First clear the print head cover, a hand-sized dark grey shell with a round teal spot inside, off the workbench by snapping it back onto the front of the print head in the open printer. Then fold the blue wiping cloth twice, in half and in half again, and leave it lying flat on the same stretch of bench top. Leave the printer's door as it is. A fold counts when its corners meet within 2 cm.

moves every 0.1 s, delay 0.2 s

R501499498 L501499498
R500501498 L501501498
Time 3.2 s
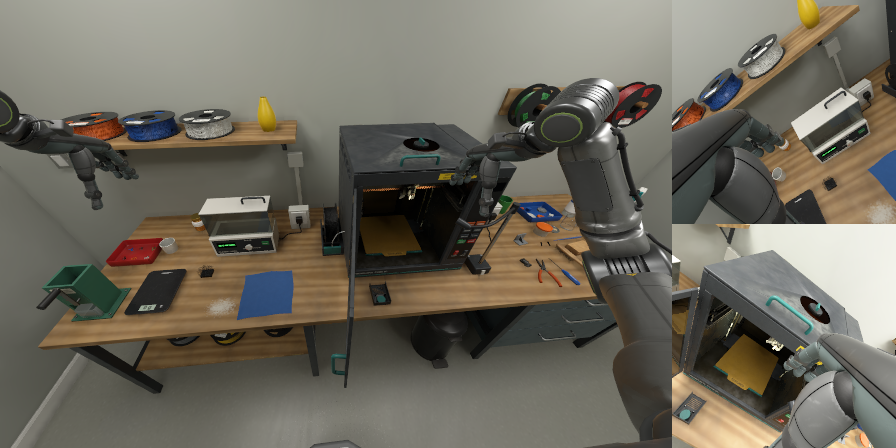C540 R579576373500600500492500600114t518487647i525624648m505625649r485625645l467623622e631584316 L358573378500600500508500400114t518513647i525376648m505376649r485375645l467377622e342576291

R500506498e496510502 L500506498e503509504
R500515499e496518502 L500514499e503517504
R501524499e497527501 L500524499e503526503
R501532499e497534500 L500531499e503532502
R501533499e497536500 L501534499e503534502
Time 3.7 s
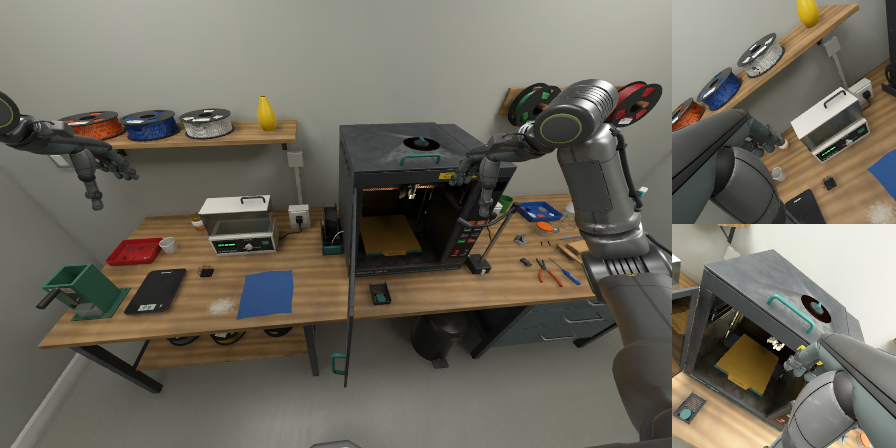C540 R579576373500600500491500600114t518487647i525624648m505625649r485625645l467623622e631585316 L358573378500600500508500400114t518513647i525376648m505376649r485375645l467377622e342577292

R501532498e497535501 L501532498e503533502
R501529498e497532502 L501529498e503531503
R501528498e497531502 L500527498e503530504
R501528498e497532502 L500527498e503531504
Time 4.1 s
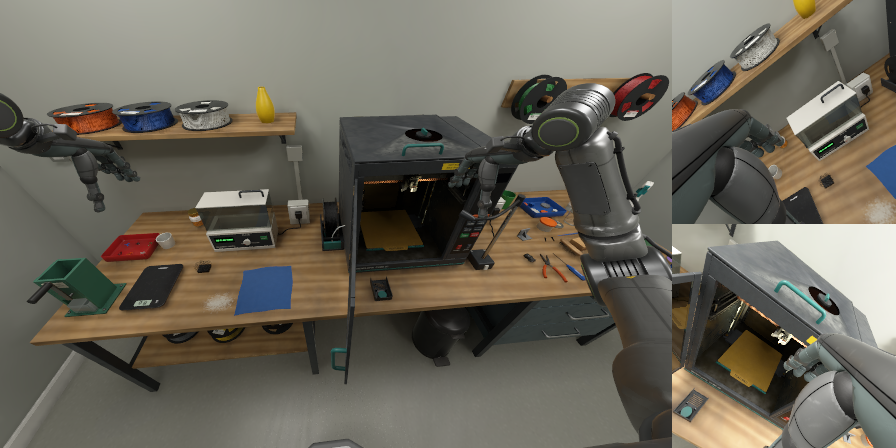C540 R579578373500600500491500600114t518487647i525624648m505625649r485625645l467623622e631586315 L358575378500600500508500400114t518513647i525376648m505376649r485375645l467377622e342578291

R501529499e496533502 L500528499e503531504
R500528499e496532503 L500528499e503531504
R500528499e496532502 L501528499e503531504
R500527499e496530503 L501527499e503530504
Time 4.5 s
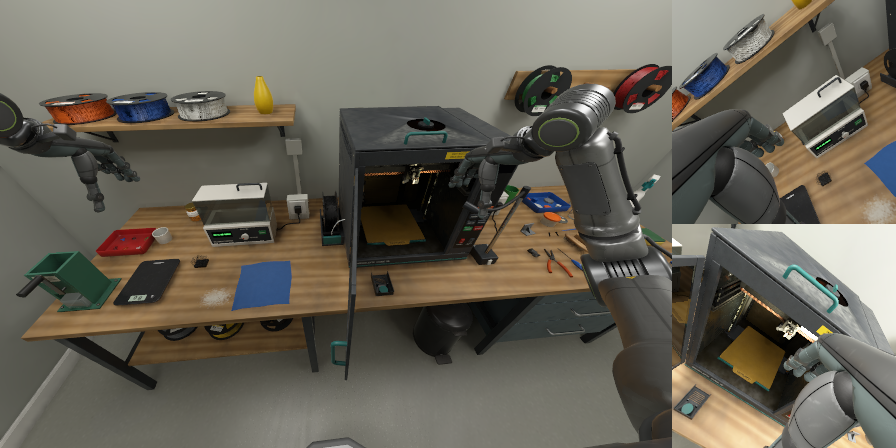C540 R579578373500600500492500600114t518487647i525624648m505625649r485625645l467623622e631585315 L358575378500600500508500400114t518513647i525376648m505376649r485375645l467377622e342577291

R501523498e497527504 L501522498e503527505
R501515498e497520505 L500515498e503520506
hold
hold
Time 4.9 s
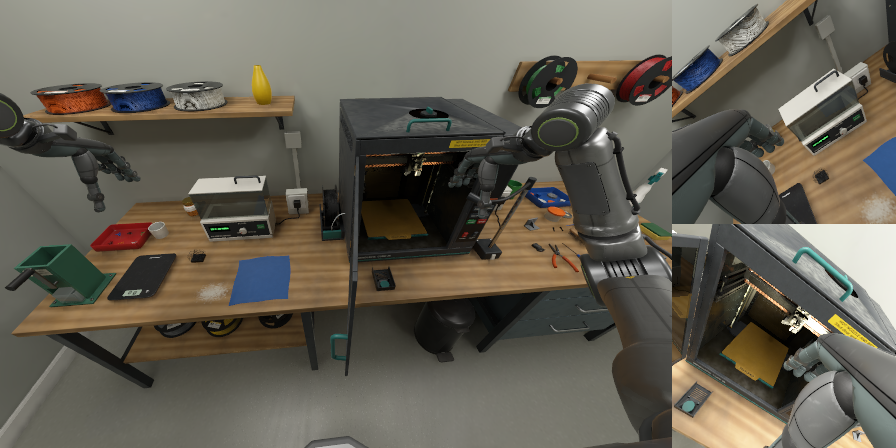C540 R579577373500600500491500600114t518487647i525624648m505625649r485625645l467623622e631585316 L358574378500600500508500400114t518513647i525376648m505376649r485375645l467377622e342577291

hold
hold
R504499503504502500500t500502501i500498501m500498500r500498500l500499501
R509498508509505500500t500505501i500495501m500494500r500495500l500496502
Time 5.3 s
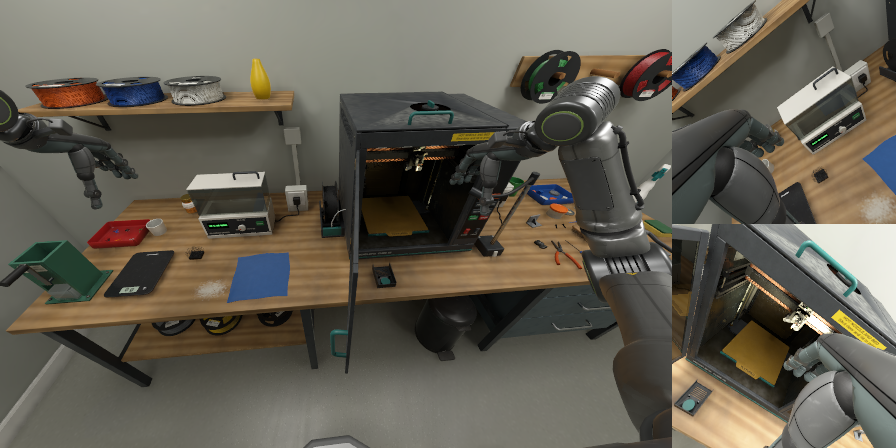C540 R579576373500600500492500600114t518487647i525624648m505625649r485625645l467623622e631583316 L357573378500600500508500400114t518513647i525376648m505376649r485375645l467377622e342575292

R520494516517511499500t500508501i500492501m500491500r500491500l500494503
R531489522526515498500t500507500i500490500m500490500r500490500l500493503
R544480526535518496500t500505500i500496500m500495500r500495500
R553471526543519493500t500504500i500497500m500495500r500495500l500496502
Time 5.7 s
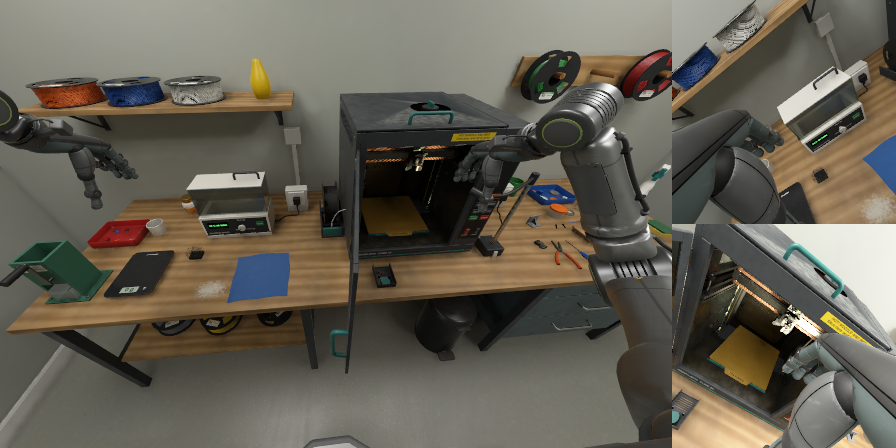C540 R584574378501599514500486599102t518495648i525615650m505616649r485616645l467617625e634584312 L358573378500600500508500400114t518513647i525376648m505376649r485375645l467377622e342576292

R555461519548517489500t500503501m500499500
R552453510550513484500t500514501i500493500m500496500
R542448499549508480500t500502500i500500499m500499500
R528447488547503477500t500503500i500499500m500498500
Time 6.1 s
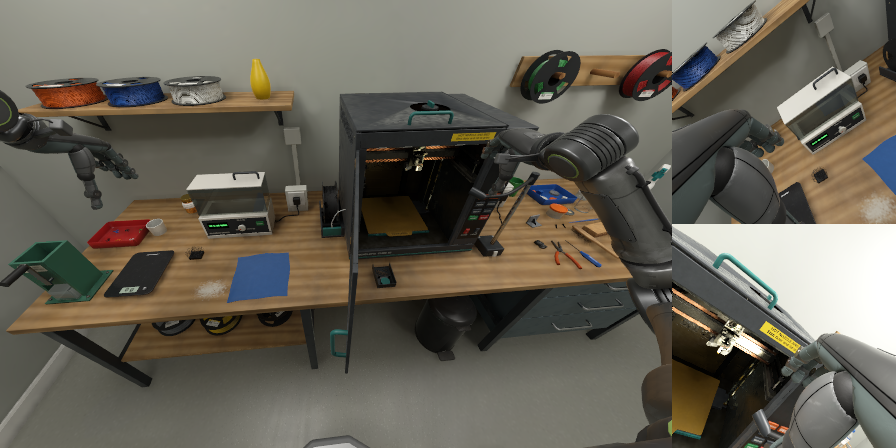C540 R600564388516582555514443581092t518501649i525611650m505612649r485611645l467613627e645586297 L357573378500600500508500400114t518513647i525376648m505376649r485375645l467377622e342576292

R515448480545499474500t500495499i500502500m500501500
R498454473541494472500m500501500
R485462468538491470500m500501500
R473470464535489468500m500499500
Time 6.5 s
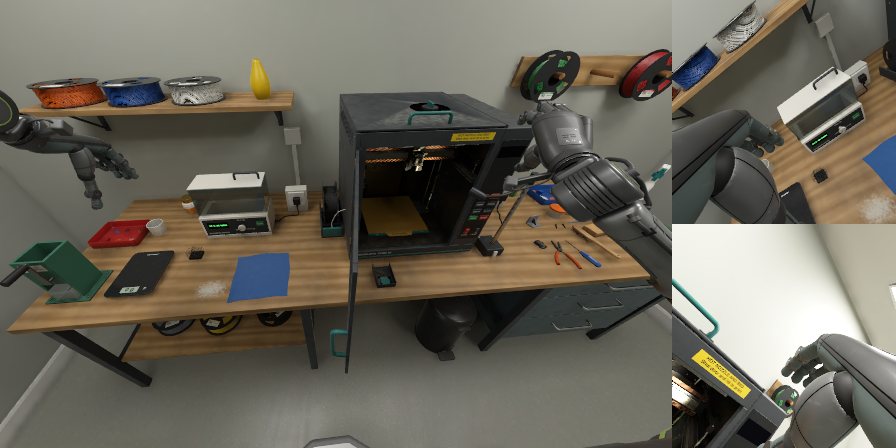C540 R607544384534536587492409540092t518502648i525611649m505611649r485611645l467613627e653587281 L357573378500600500508500400114t518513647i525376648m505376649r485375645l467377622e342576292

R464482463531488468500t500499500m500499500
R457493462527487468500
R453504463524487468500
R447521466519486468500
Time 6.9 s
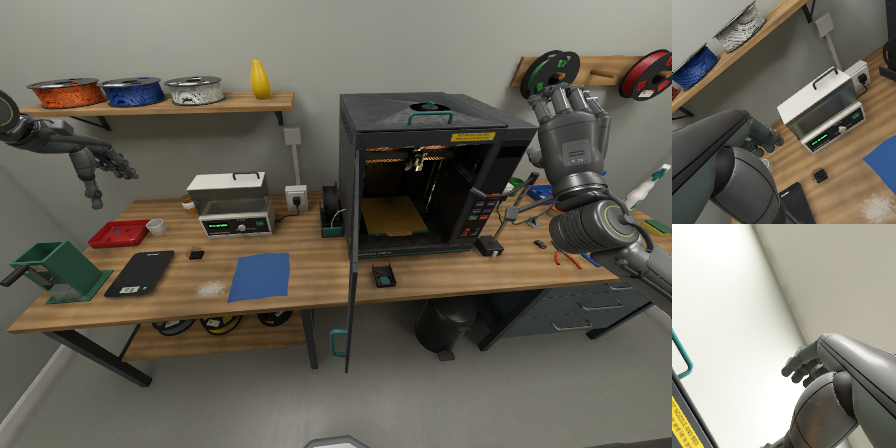C540 R598536375529499596462408511092t518501648i525611649m505611649r485611645l467613627e655593269 L357573379500600500508500400114t518513647i525376648m505376649r485375645l467377622e342576292

R442539471513484468500
R442557479504483472500
R447566488497482478500
R461555494494486486500
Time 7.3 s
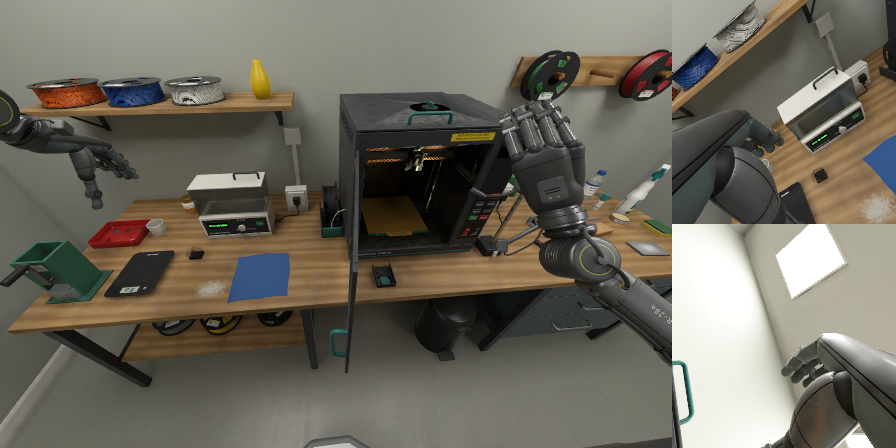C540 R580544366510476596434426488093t518500648i525611649m505611649r485611645l467613627e649606261 L357573379500600500508500400114t518513647i525376648m505376649r485375645l467377622e342576292

R475538497494490492500
R486521498495494496500
R492513499496495498500
R494510499497496499500
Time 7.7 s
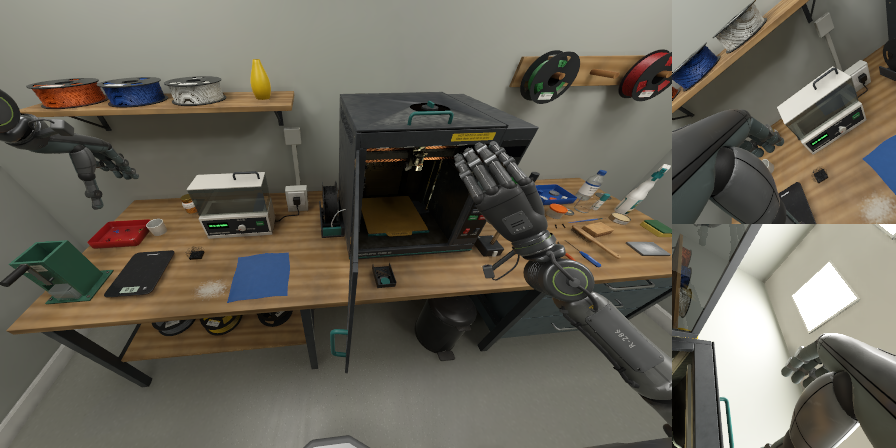C540 R570558365496480598427434484093t518500648i525611649m505611649r485611645l467613627e642618256 L358573379500600500508500400114t518513647i525376648m505376649r485375645l467377622e342576292

R494509499
R494509499498497500500
R494509498498497499500
R495508498498497499500
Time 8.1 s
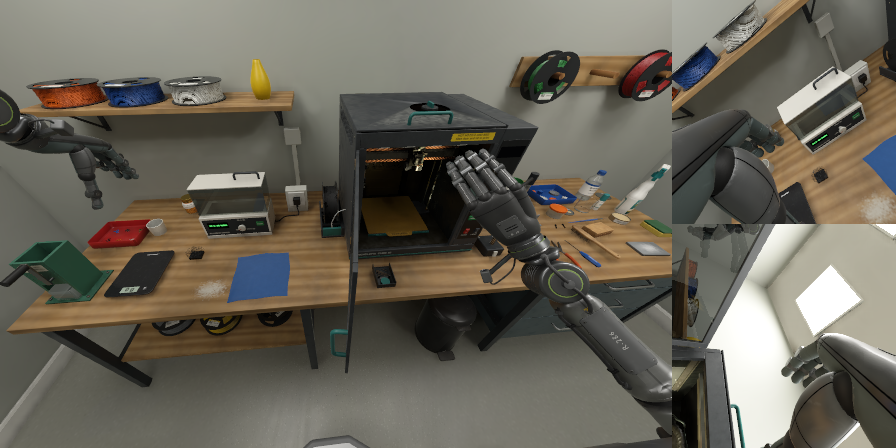C540 R567562365492483598427434483093t518500648i525611649m505611649r485611645l467613627e640620256 L357573379500600500508500400114t518513647i525376648m505376649r485375645l467377622e342576292

R495508498498497499500
R495508498498497499500
R494509499498497499500
R494509499498498499500
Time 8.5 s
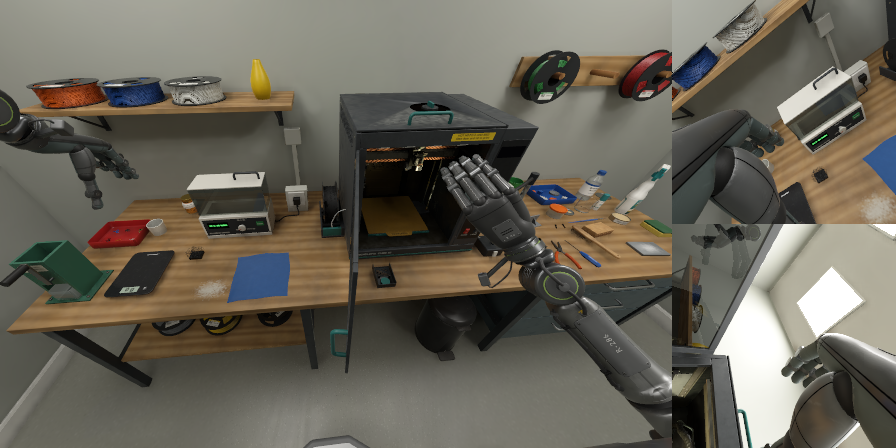C540 R565564365489485598426435482093t518500648i525611649m505611649r485611645l467613627e639622256 L357573379500600500508500400114t518513647i525376648m505376649r485375645l467377622e342576292

R495509500497498499500
R495509499497498499500
R494509499497497499500
R485521497496493498500
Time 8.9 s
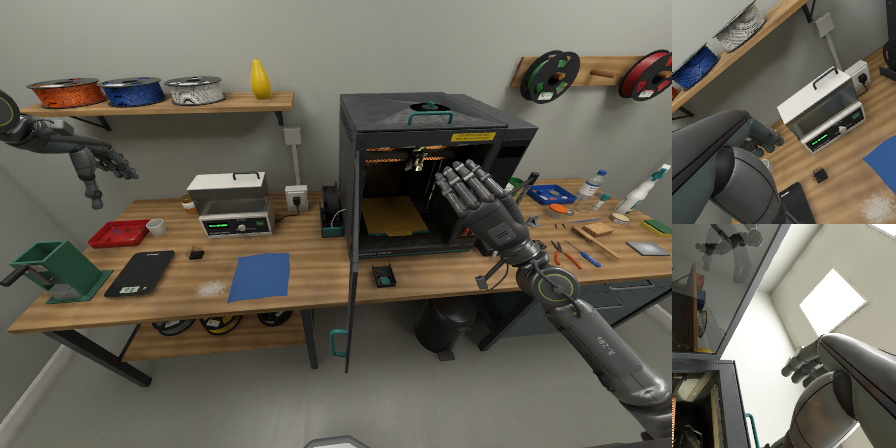C540 R563568365486488598426435482093t518500648i525611649m505611649r485611645l467613627e637624255 L357573379500600500508500400114t518513647i525376648m505376649r485375645l467377622e342576292

R472539496493488496500
R461557496491485494500
R455568497490483490500
R457576501489486485500
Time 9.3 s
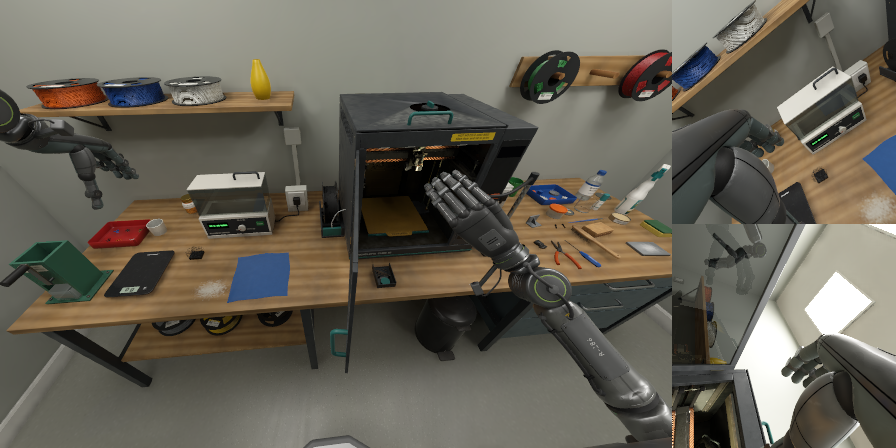C540 R556578365477495597426436479093t518500648i525611649m505611649r485611645l467613627e630631254 L357573379500600500508500400114t518513647i525376648m505376649r485375645l467377622e342576292

R462581506489490480500
R470585511488494476500
R478588514487497473500
R486590515486500472500
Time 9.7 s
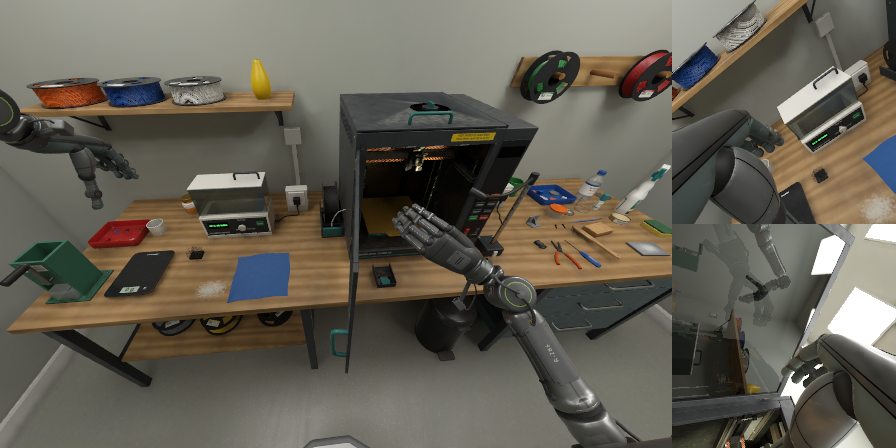C540 R542606367467512594416450476093t518500648i525611649m505611649r485611645l467613627e613643253 L358573379500600500508500400114t518513647i525376648m505376649r485375645l467377622e343576292

R492591515484501471500
R499590513482502472500
R504589511481503472500
R508582507481504474500
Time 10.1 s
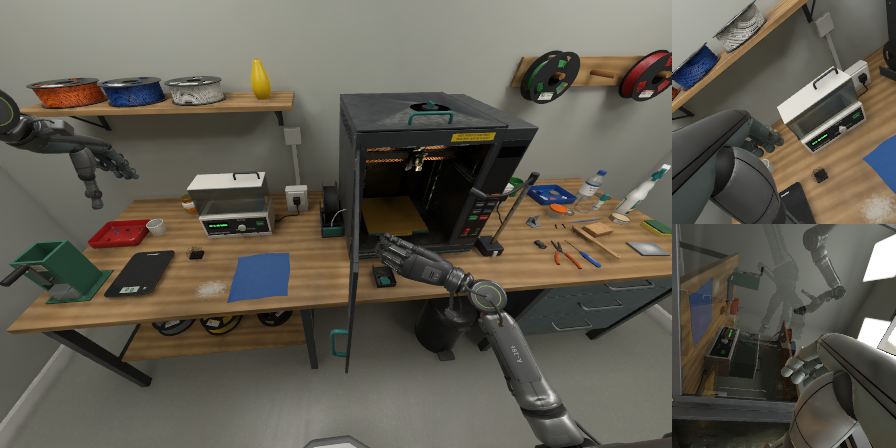C540 R539631371473532591406471482093t518500648i525611649m505611649r485611645l467613627e601649254 L358573379500600500508500400114t518513647i525376648m505376649r485375645l467377622e343576292

R511573503482504477500
R511557500485504482500
R509540499488503487500
R506524498492502492500
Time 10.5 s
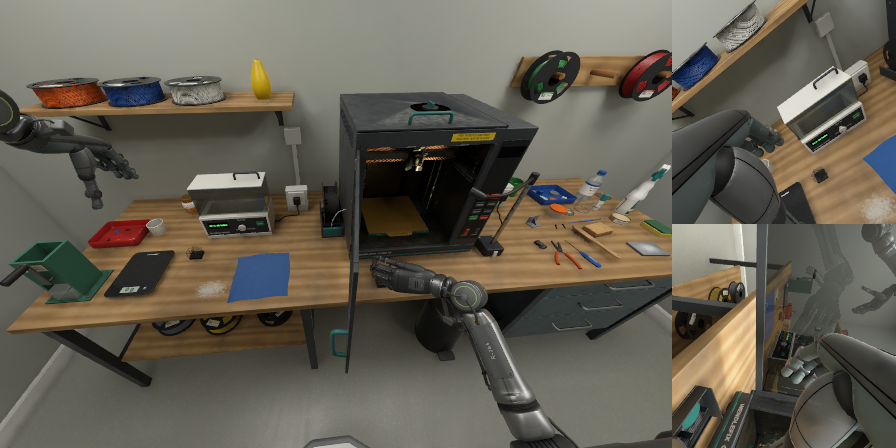C540 R543656373488554583401493490093t518500648i525611649m505611649r485611645l467613627e593652256 L358573379500600500508500400114t518513647i525376648m505376649r485375645l467377622e343576292

R504512499
R502505499498500498500
hold
R501499499
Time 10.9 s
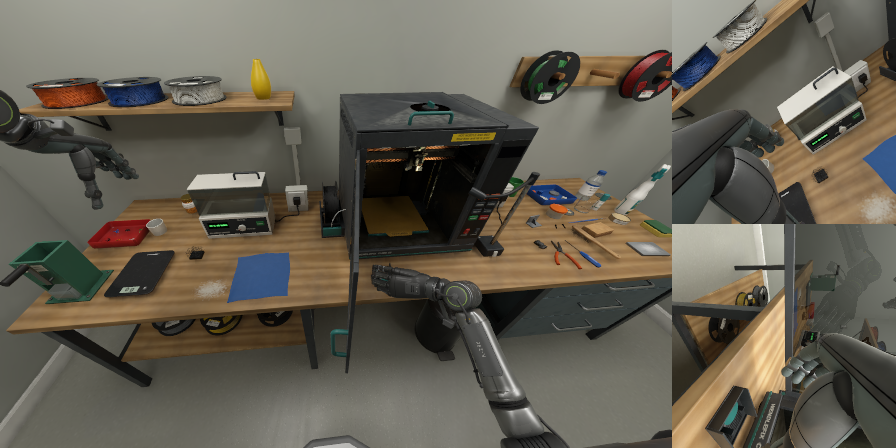C540 R544663372493560580400500492093t518500648i525611649m505611649r485611645l467613627e591652257 L358573379500600500508500400114t518513647i525376648m505376649r485375645l467377622e343576292

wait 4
R502499499
hold
hold
R501499498
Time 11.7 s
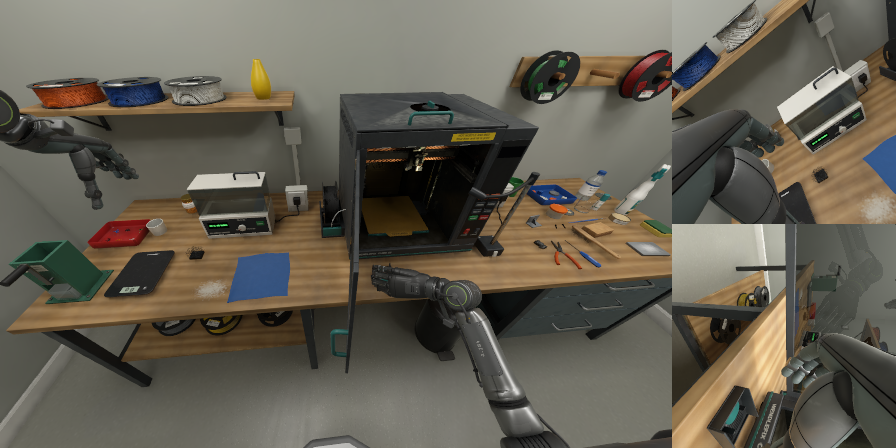C540 R544663372493560580400500491093t518500648i525611649m505611649r485611645l467613627e591652257 L358573379500600500508500400114t518513647i525376648m505376649r485375645l467377622e343576292

hold
hold
R501499499
R501502501t500502500i500499500m500498500r500498500l501496501
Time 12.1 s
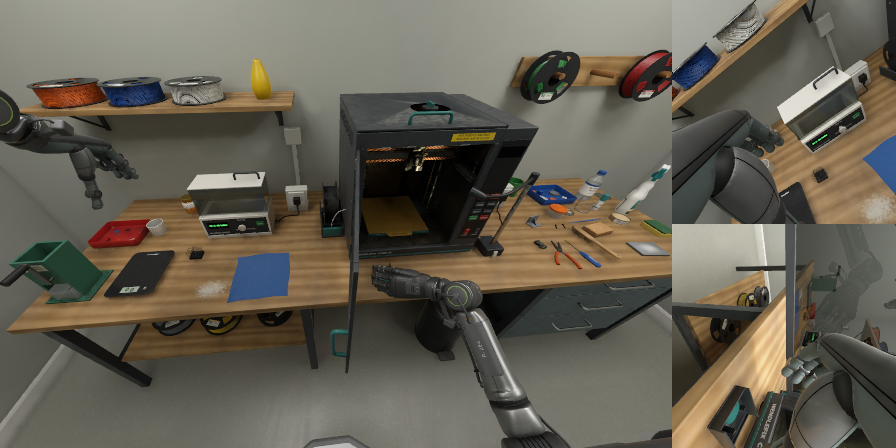C540 R544663372493560580400500491093t518500648i525611649m505611649r485611645l467613627e591652257 L358573379500600500508500400114t518513647i525376648m505376649r485375645l467377622e343576292

R501513506t500504500i500496500m500496500r500496500
R501525512
R501536518t500512501i500495501m500497500
R501540522t500501500i500500499m500499500
R501537524i500500499l500498501
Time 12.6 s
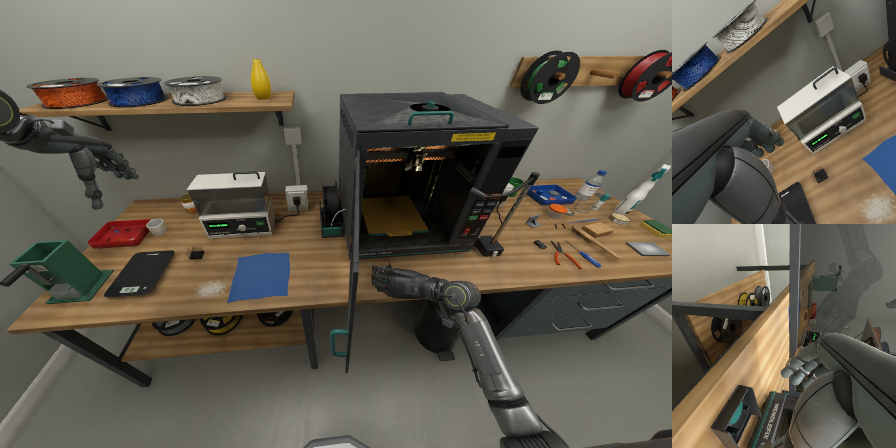C540 R544667374493560580400500491085t518504648i525607649m505607649r485608645l467609628e589652258 L358573379500600500508500400114t518513647i525376648m505376649r485375645l467377622e343576292

R500532524i500501499
R499527525
R499522522
R499515516l500501500
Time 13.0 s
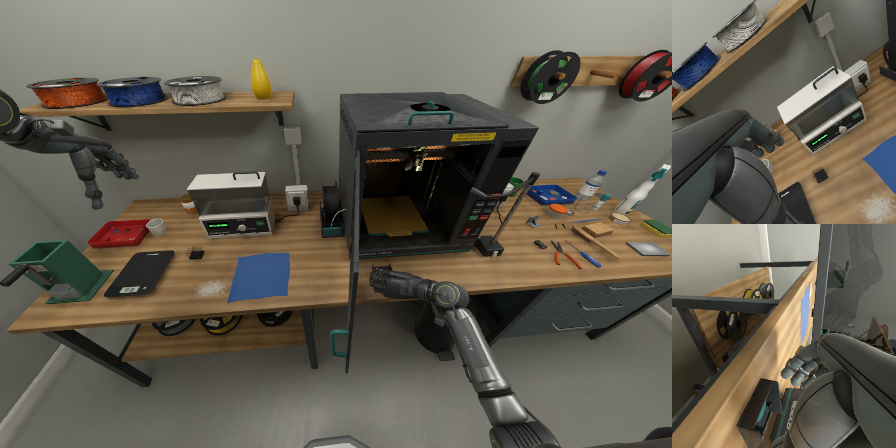C540 R544679383493560580400500491084t518505648i525607649m505606649r485607645l467607629e586652263 L358573379500600500508500400114t518513647i525376648m505376649r485375645l467377622e343576292

hold
Rl500502499
hold
hold
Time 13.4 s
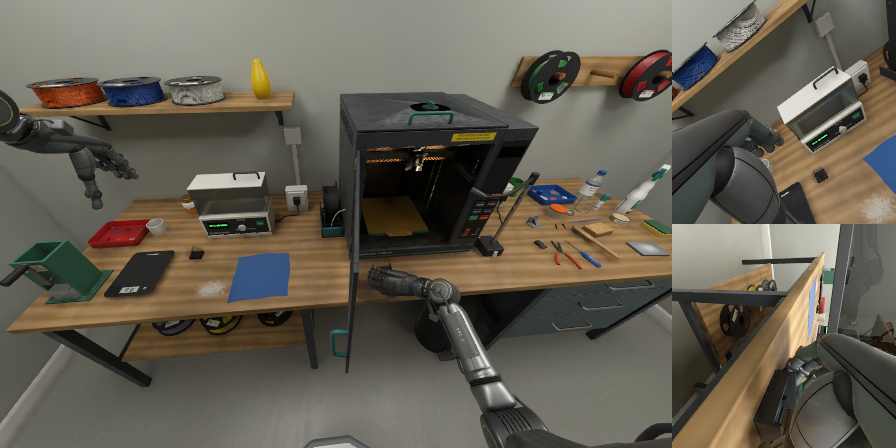C540 R544683387493560580400500491084t518505648i525607649m505606649r485607645l467608629e585652266 L358573378500600500508500400114t518513647i525376648m505376649r485375645l467377622e343576292

Ri500500501l500499500
Rl500498501
Ri501499501l500499501
Rt500504500i501495500m500496500r500496500l500493501
Rt500507500i501492500m500493500r500493500
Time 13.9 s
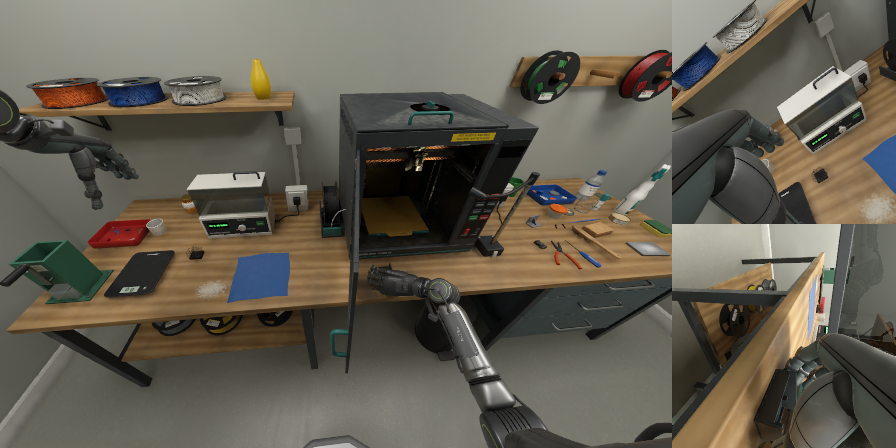C540 R544683387493560580400500491084t518505648i524607650m505606649r485607645l467608629e585652267 L358573378500600500508500400114t518513647i525376648m505376649r485375645l467377622e343576292

Rt500510500i500491500m500495500r500490500
Rt500504500i500497500m500495500r500495500l500497500
Rt500504500i500496500m500495500r500496500
Rt500502500i500499500m500499500r500497500l500498500
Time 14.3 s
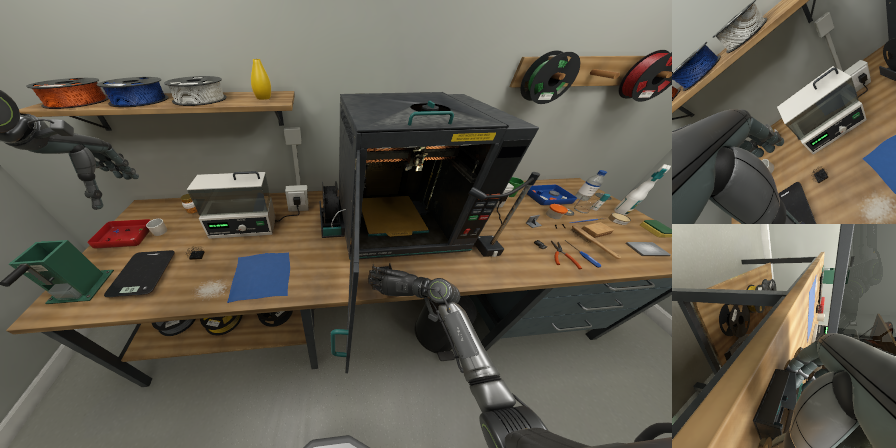C540 R544683387493560580400500491071t518512648i525600650m505601649r485599645l467601630e585652267 L358573378500600500508500400114t518513647i525376648m505376649r485375645l467377622e343576292

Rt500509500i500496500m500499500
Rt501516499i500493499m500498499
Rm500496499
Rt501516498i501490499m500493499r500499500l500498500
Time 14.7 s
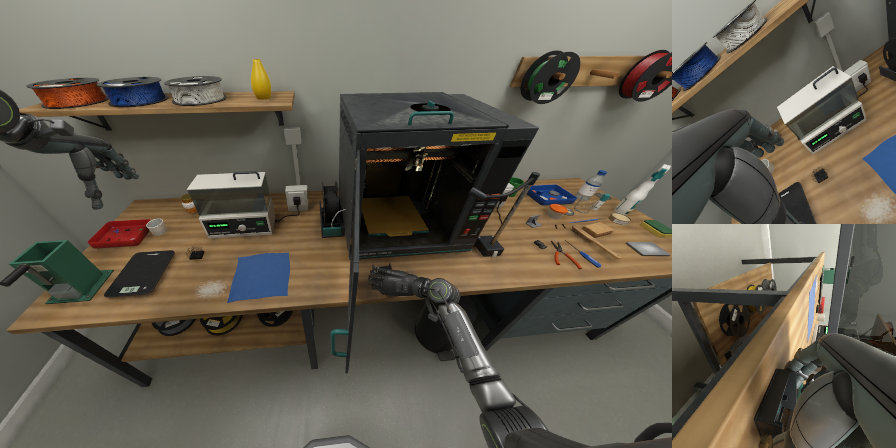C540 R544683387493560580400500491068t518514648i524600649m505600649r485596645l467598630e585652267 L358573378500600500508500400114t518513647i525376648m505376649r485375645l467377622e343576292

Rr500498500l500497500
Rm500492499
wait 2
R501495499499500500500
R502489499497500500500
R502480499492501501500
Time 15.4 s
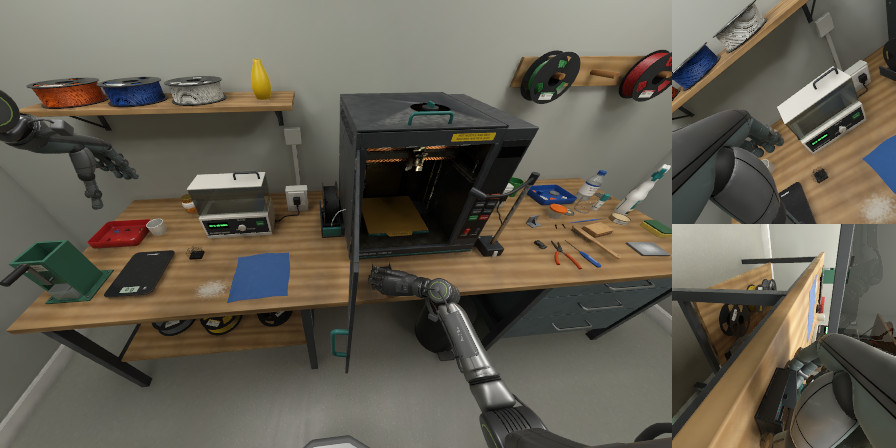C540 R544683387493560580400500491067t518515648i525600649m505600649r485594645l467596630e585652267 L358573378500600500508500400114t518513647i525376648m505376649r485375645l467377622e343576292

R502473498486502501500
R503469498478503501500
R503469497472504501500
R504470498469505502500
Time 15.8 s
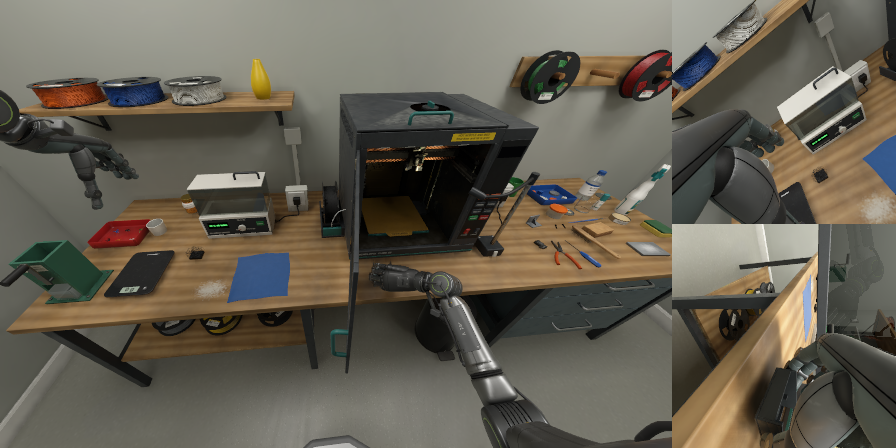C540 R544677386493569572400498493067t518515648i525599649m505600649r485594645l467595630e587650271 L358573378500600500508500400114t518513647i525376648m505376649r485375645l467377622e343576292

R504474498467506502500
R505477499466506502500
R505479500466506502500
R505482501466505502500
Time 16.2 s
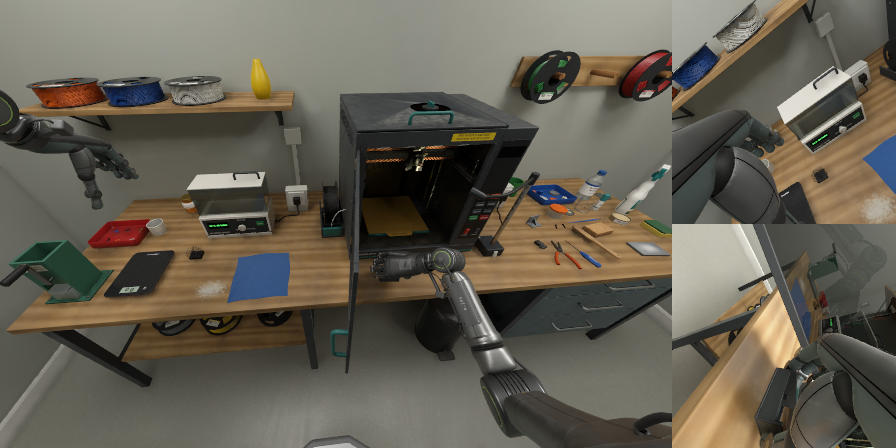C540 R545670384495589545400494500067t518515648i525599649m505600649r485594645l467595630e590644285 L358573378500600500508500400114t518513647i525376648m505376649r485375645l467377622e343576292

R504484501466505502500
R505486501466505502500
R505488502467505502500
R505491502467506502500
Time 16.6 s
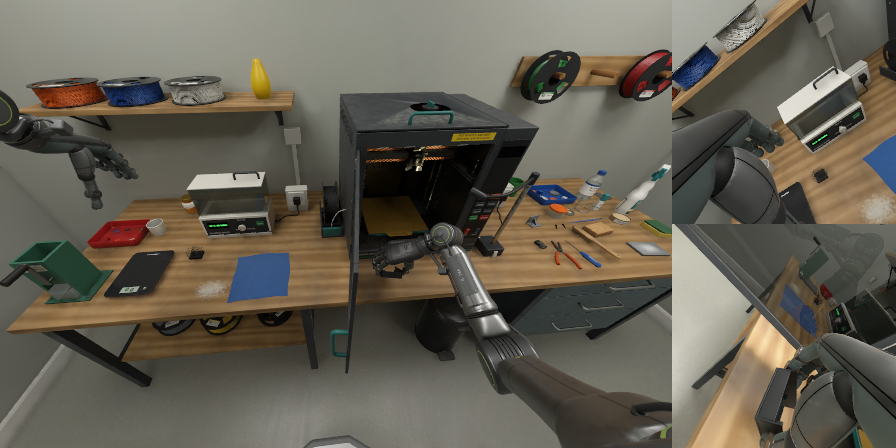C540 R546666383494599511401493508067t518515648i525599649m505600649r485594645l467595630e591635301 L358573378500600500508500400114t518513647i525376648m505376649r485375645l467377622e342576292

R505494502467506502500
R505497502467506502500
R506500503467505502500
R505503502470504502500
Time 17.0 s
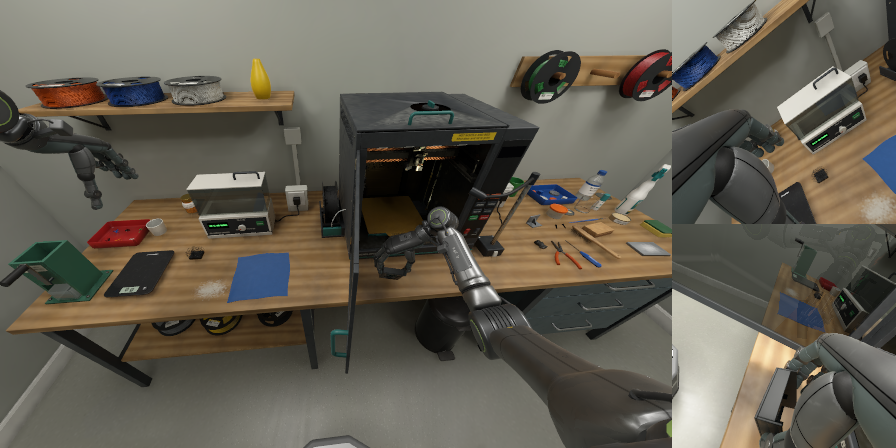C540 R548664382491597476401495516067t518515648i525599649m505600649r485594645l467595630e588625313 L358573378500600500508500400114t518513647i525376648m505376649r485375645l467377622e342576292

R505506502473504501500
R504509500479503501500
R503511500485503500500
R502513498491502500500
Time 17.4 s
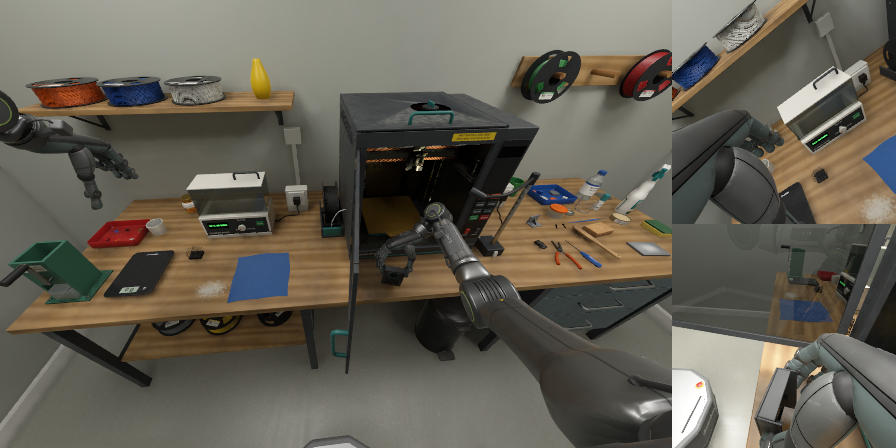C540 R549665382487584448402498521067t518515648i525599649m505600649r485594645l467595630e583615325 L358573378500600500508500400114t518513647i525376648m505376649r485375645l467377622e342576291

R501514498
R501512498
hold
hold
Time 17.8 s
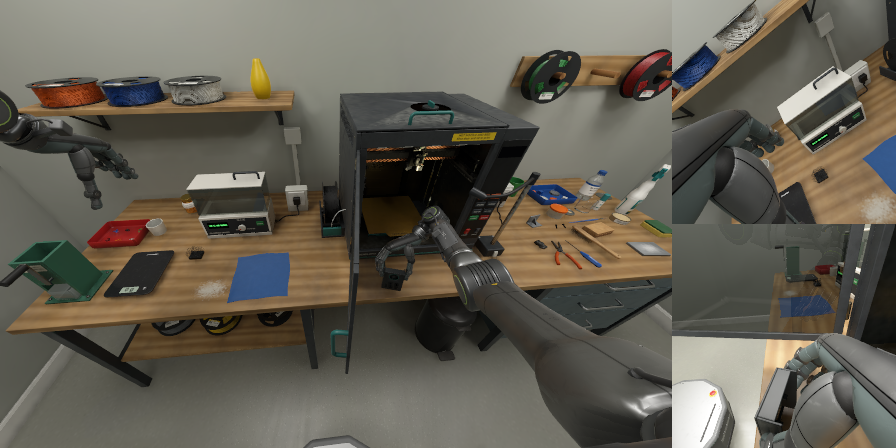C540 R549669382486580441403500523067t518515648i525599649m505600649r485594645l467595630e580610330 L358573378500600500508500400114t518513647i525376648m505376649r485375645l467377622e342575291

R500500498
hold
hold
Rt500511499i499493500m500495500
Rt500503500i500498500m500499500
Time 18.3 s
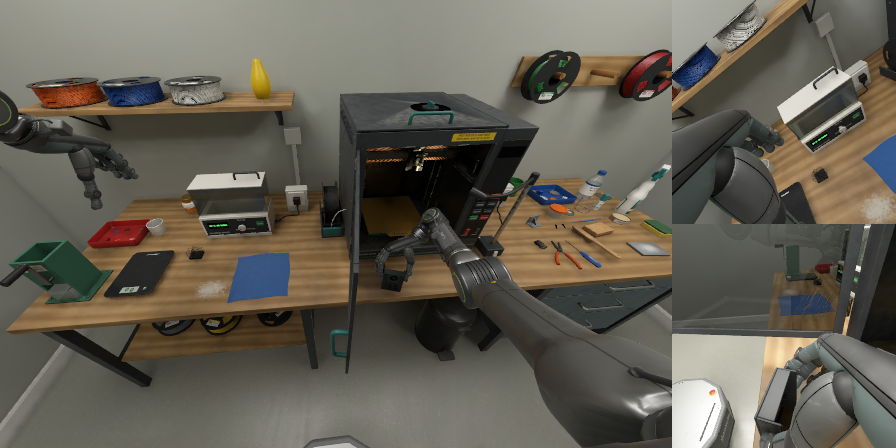C540 R549670382486580442403500523068t518514648i525599649m505599649r485594645l467595630e580609330 L358573378500600500508500400114t518513647i525376648m505376649r485375645l467377622e342576291

Rt500499500i500501500m500501500
Rr500501500l500501500
Ri500501500m500501500r500502500l500502500
Rt499500500i500501500m500501500
Rt500497500i500504500m500504500r500504500l500504500
Rt499492500i500507500m500507500r500509500l500509500
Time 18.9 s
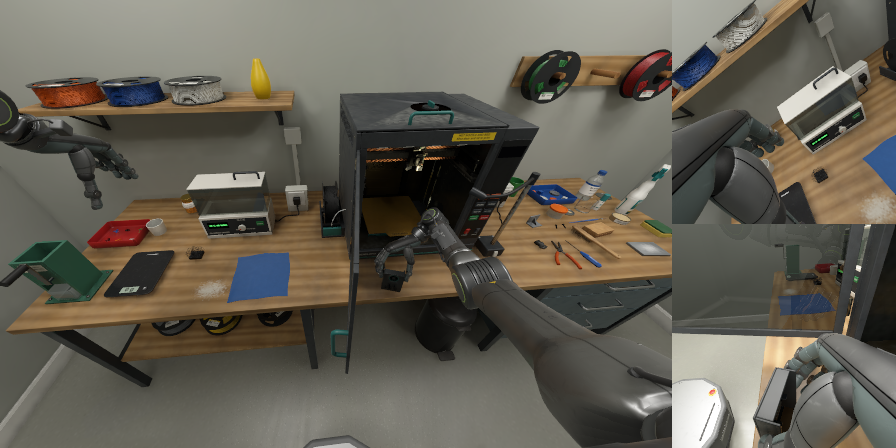C540 R549670382486580442403500523071t519512648i525601649m505601649r485595645l467597630e580609330 L358573378500600500508500400114t518513647i525376648m505376649r485375645l467377622e342576291

Rt500489500i500509500m500510500r500514500l501510499
Rt500492500i500506500m500506500
Rm500502500l500506498
hold
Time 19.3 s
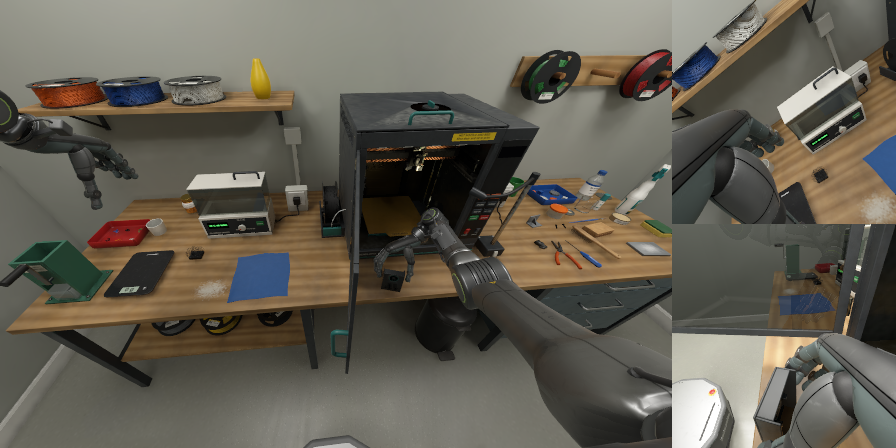C540 R549670382486580442403500523090t518502648i525610649m505610649r485608645l468607629e580610330 L358573378500600500508500400114t518513647i525376648m505376649r485375645l467377622e342575291

R501499498501500500500
R501498497505500499500
R501498496509500498500t500501500
R501497495512500498500
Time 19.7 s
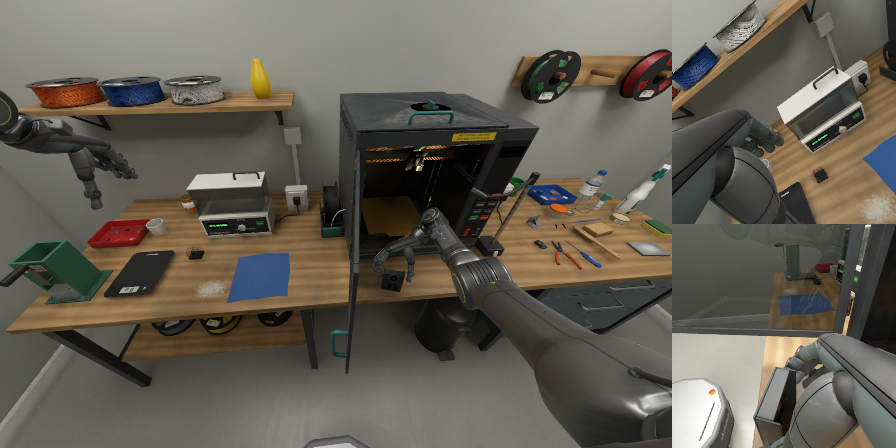C540 R549670382487581443403500523091t518501648i525610649m505610649r485610645l467612628e580610329 L358573378500600500508500400114t518513647i525376648m505376649r485375645l467377622e342575291

R500497495514500497500
R500497495518500497500
R499497494521500496500
R499498493524500495500
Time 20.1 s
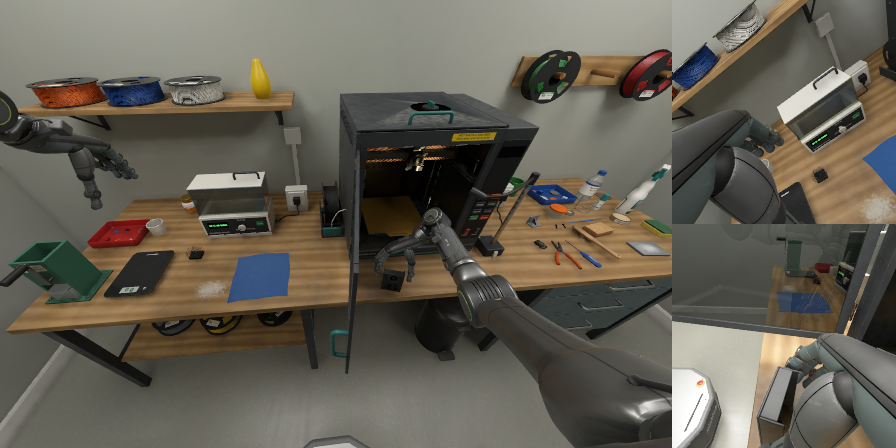C540 R549670382490589455403500523090t518502648i525610649m505610649r485610645l467612628e584620321 L358573378500600500508500400114t518513647i525376648m505376649r485375645l467377622e342575291

R499498492528500494500
R499499491531500494500
R499500491534500493500
R499501491536500492500
